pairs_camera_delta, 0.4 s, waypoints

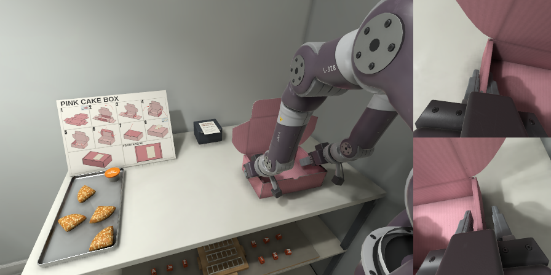R 401 95 808, -16 29 94, 97 -13 20, 40. L 163 133 773, -16 32 94, 97 -14 21, 14. Base. Camera 1418, -1 -85 -53

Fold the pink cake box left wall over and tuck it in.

R: position x=+0 y=+0 z=+1 rotation rx=-0.1 ry=+0.0 rz=-0.1 | L: position x=+2 y=+12 z=+8 rotation rx=+0.7 ry=+1.9 rz=+6.9 grip=+24 | base forward=+0 left=+0 turn_left=+0.0
